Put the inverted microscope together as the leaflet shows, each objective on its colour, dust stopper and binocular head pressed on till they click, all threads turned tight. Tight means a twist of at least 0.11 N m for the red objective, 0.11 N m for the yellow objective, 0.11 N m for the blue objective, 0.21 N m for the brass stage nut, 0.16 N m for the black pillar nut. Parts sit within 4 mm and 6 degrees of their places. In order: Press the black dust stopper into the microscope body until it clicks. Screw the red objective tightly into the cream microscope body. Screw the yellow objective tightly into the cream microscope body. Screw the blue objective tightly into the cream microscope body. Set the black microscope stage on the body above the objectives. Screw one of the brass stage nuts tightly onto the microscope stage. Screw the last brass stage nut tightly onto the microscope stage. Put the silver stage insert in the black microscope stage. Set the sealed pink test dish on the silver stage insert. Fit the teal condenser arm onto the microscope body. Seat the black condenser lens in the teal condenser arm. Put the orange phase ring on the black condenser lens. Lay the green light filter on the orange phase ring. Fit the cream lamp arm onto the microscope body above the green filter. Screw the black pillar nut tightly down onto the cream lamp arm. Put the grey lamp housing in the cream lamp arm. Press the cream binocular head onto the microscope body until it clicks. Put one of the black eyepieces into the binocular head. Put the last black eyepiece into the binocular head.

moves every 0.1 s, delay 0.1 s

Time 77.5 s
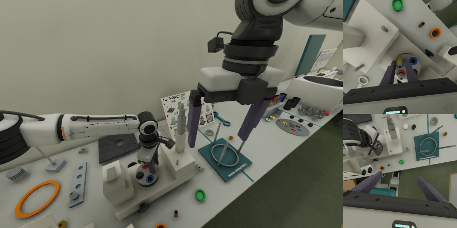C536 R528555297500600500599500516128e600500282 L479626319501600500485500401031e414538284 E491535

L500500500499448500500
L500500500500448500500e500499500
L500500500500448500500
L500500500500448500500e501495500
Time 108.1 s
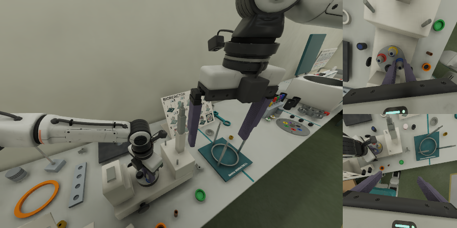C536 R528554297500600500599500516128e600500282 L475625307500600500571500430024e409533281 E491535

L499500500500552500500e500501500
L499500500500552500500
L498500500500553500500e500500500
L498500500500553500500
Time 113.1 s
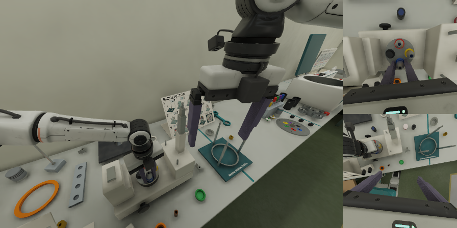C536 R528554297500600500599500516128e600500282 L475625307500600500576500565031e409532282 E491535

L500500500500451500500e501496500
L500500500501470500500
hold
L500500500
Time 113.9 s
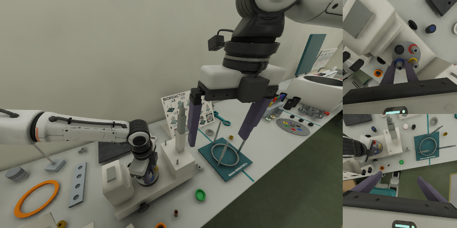C536 R528554297500600500599500516128e600499282 L475625307501600501519499598031e409531281 E491535

hold
hold
hold
L500500500500500500504
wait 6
L500500500500523500500
L500500500500545500500
L500500500500552500500
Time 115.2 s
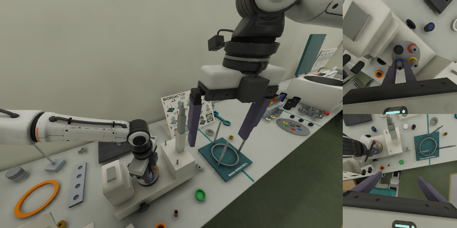C536 R528554297500600500599500516128e600499282 L475625307501600500533499594024e409531281 E491535

L500500500500552501500e502501501
L500500499500552501500
L500500499500552500500e500499500
L500500499500553500500
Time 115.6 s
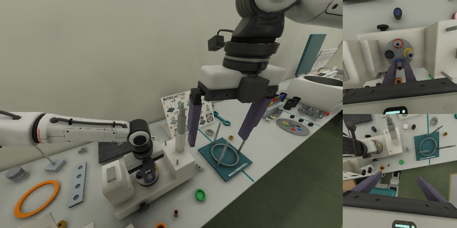C536 R528554297500600500599500516128e600499282 L475625307501600500594499533024e409533281 E491535

L499500499500553500500
L499500499500552500500e500500500
L499500499500552500500
L499500499500553500500
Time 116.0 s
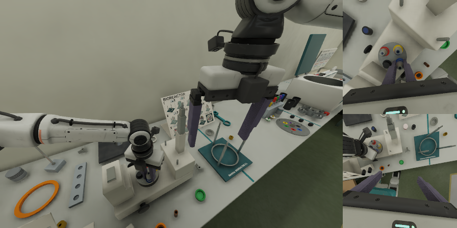C536 R528555297500600500599500516128e600500282 L475625307500600500593500464024e409533281 E491535

L499500499500550500500
L498500499500537500500e498498499
L498500500500524500500
L498500500500519500500
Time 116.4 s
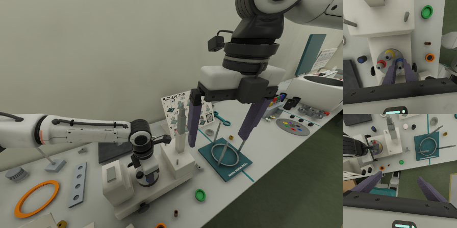C536 R528554297500600500599500516128e600500282 L475625307500600500544500410024e409534282 E491535

L498500500500517500500
L498500500500517500500
L498500500500520500500
L498500500500532500500e498497499
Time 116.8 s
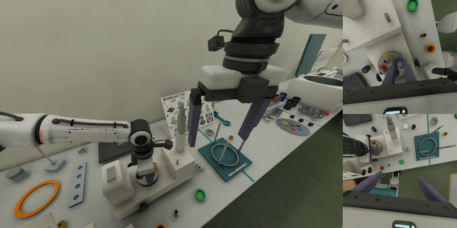C536 R528554297500600500599500516128e600500282 L475625307500600500521500402024e409534282 E491535

L498500500500545500500
L498500500500551500500
L498500500500552500500
L498500501500552500500e498498499
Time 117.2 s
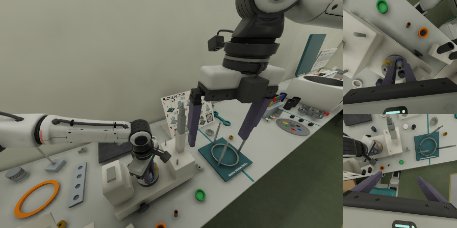C536 R528554297500600500599500516128e600500282 L475625307500600500459500409024e409534282 E491535

L498500501500552500500
L498500501500552500500
L499499501500550500500
L500500499500485500500e500499500
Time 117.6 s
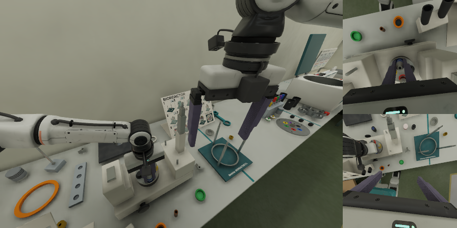C536 R528554297500600500599500516128e600499282 L475625307500600500406500465024e408534281 E491535

hold
hold
hold
hold
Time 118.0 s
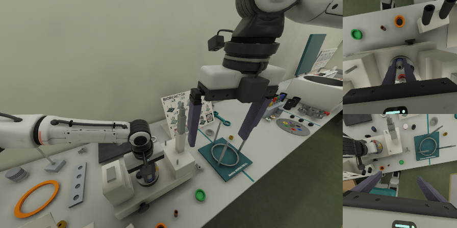C536 R528554297500600500599500516128e600500282 L475625307500600500412500453024e408534281 E491535

L500500500500500500500
hold
hold
hold
L500500500500500500511
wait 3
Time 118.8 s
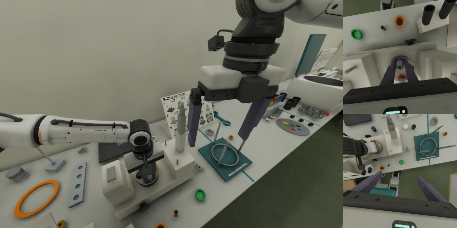C536 R528554297500600500599500516128e600500282 L475625307500600500412500453035e408535281 E491535

hold
hold
L500492499500499500500
L501484498
L501477499
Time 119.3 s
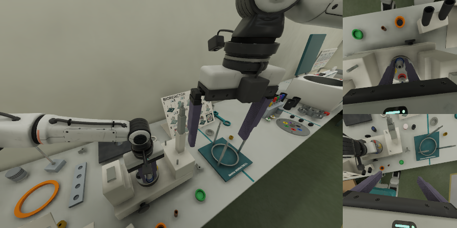C536 R528554297500600500599500516128e600500282 L475623307500600500412500452035e408534281 E491535

L499473500500499500500
L493467501500492500500
L485463501499484500500e487479490
L479459502499477500500e485476487
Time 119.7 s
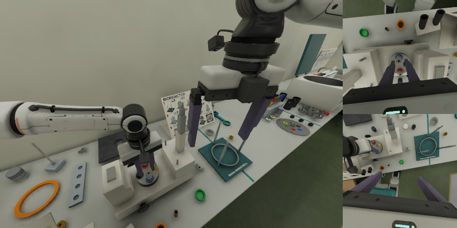C536 R528554297500600500599500516128e600500282 L473609307500600500417500445035e406528279 E491535

L474457502500472500500e481477483
L468460503500469500500e478480480
L461467503499467500500e475485477
L455478504499467500500e474491476
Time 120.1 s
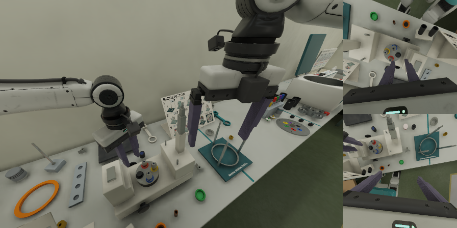C536 R528554297500600500599500516128e600500282 L460591308500600500448501414035e397518272 E491535

L450488505500468501500e473497475
L448495505500470501500e473501474
L447499505499471500500e476504475
L448500505500472500500e479505476
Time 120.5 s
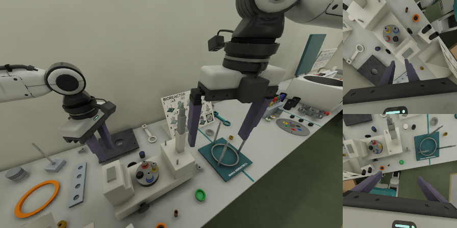C536 R528554297500600500599500516128e600500282 L435587311501600500501500400035e382517257 E491535

L452500505500473501500e483505479
L463500503500479501500e489503485
L475500502500486501500
L487500502500493501500
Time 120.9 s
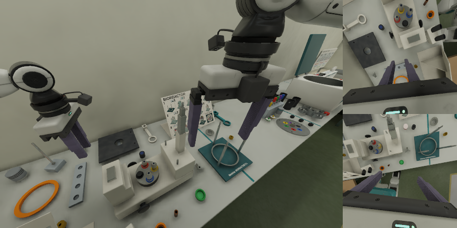C536 R528554297500600500599500516128e600499282 L419586312501600500531500405035e376518251 E491535

hold
hold
hold
B496500500
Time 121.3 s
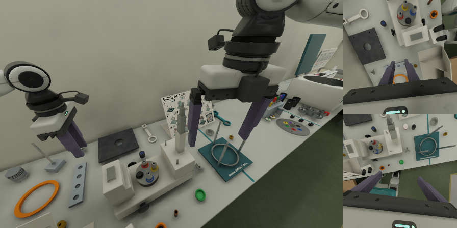C536 R528554297500600500599500516128e600499282 L417586312500600500535500406035e376518250 E491535

L500500500 B485500500
B475500500
B474500500
B484500500
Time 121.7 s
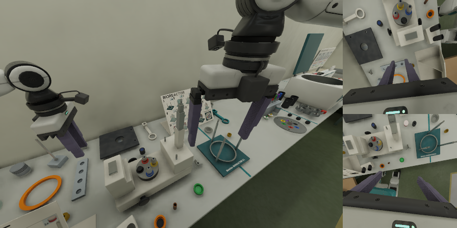C536 R528554297500600500599500516128e600499284 L417586312500600500534500406035e375518251 E491535

B496500495
B501500482
B502500466
R502500498 L502499499 B501500452
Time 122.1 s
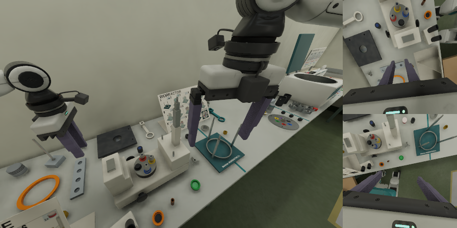C536 R528554297500600500599500516128e600499282 L417587312500600500534500406035e375518247 E491535

L502499500 B500500442
B500500435
B500500432
B499500434
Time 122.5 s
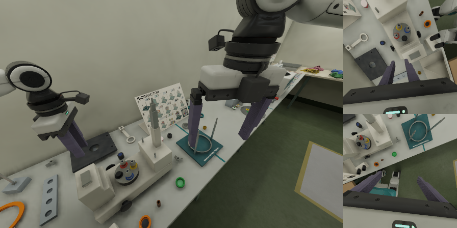C536 R528554297500600500599500516128e598500284 L417586313500600500534500406035e375518246 E491535

L500500500 B499500439
B500500448
B500500460
B500500475
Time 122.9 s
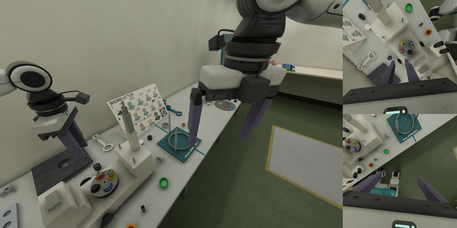C536 R528554297500600500599500516128e599500283 L417586313500600500534500406035e375518248 E491535

L499500499 B500500490
R499499500 L498500499
hold
hold
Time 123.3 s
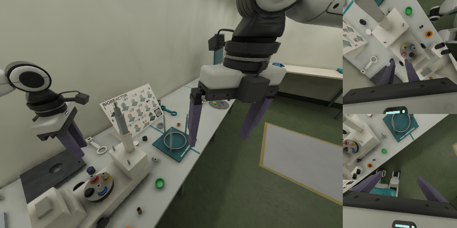C536 R528554297500600500599500516128e600500282 L417586312500600500534500406035e376518250 E491535

hold
E502500
E518503
E546507
E580512
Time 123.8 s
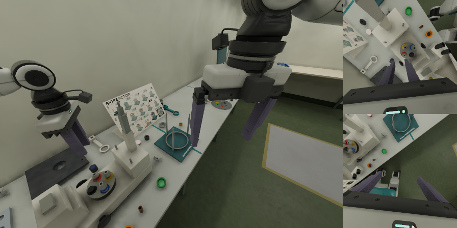C536 R531554296500600500599500512128e602499278 L421586316500600500530500405035e377518255 E493536

E607516
E621518
E617517
E598514
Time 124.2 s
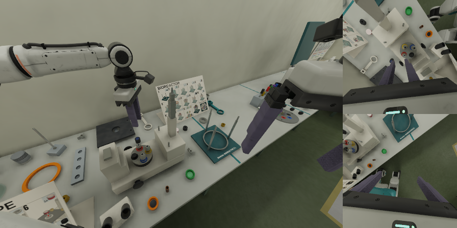C540 R559552275500600500594500467128e615498227 L469584341500600500485500401035e402516306 E519540

E565510
hold
hold
hold
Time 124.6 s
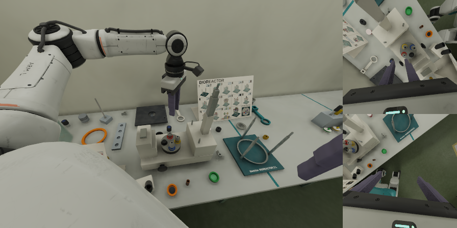C542 R570551256500600500581500441128e611497194 L503583346500600500458500409035e429515330 E536542

hold
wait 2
L494507507500497500504
L488515515500494500514
L481523524500492500500
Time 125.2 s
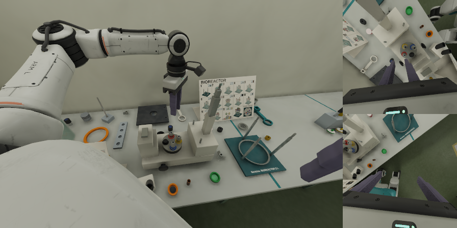C542 R570551256500600500581500441128e610497194 L502584347500600500459500409035e429516331 E536542

L477529530500490500523
L475532532500489500500
L474532533500488500510e490512499
L474531533501488500500e492510499
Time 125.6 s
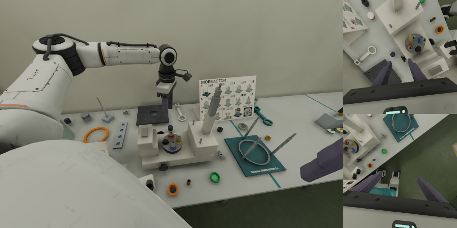C542 R570551256500600500581500441128e610497194 L491598361500600499475499403067e423524331 E536542

L474531533501488500509e495511500
L474532532501488500500
L475532533501488500510
L475532533500489500500
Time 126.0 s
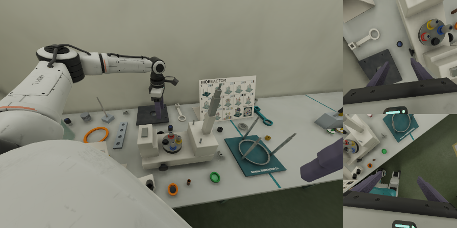C542 R570551256500600500581500441128e610497194 L481611374500600500492500400077e422528331 E536542

L475531532500489500506
L478530528501490500500
L483529523501492500500
L490525514501495500500
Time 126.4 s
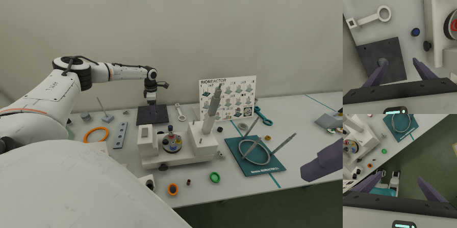C542 R570551256500600500581500441128e610497194 L470625388500600499509499400093e425535332 E536542

L496520506
L500511502
Le501498500
L500499500
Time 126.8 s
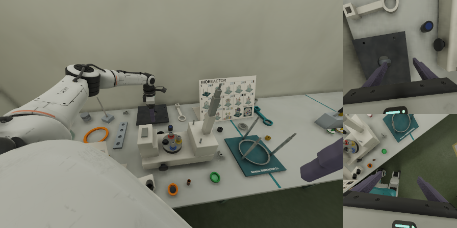C542 R570551256500600500581500441128e610497194 L467634391500600500513500401093e428539333 E536542

hold
L499500500500499500500
hold
L500500500
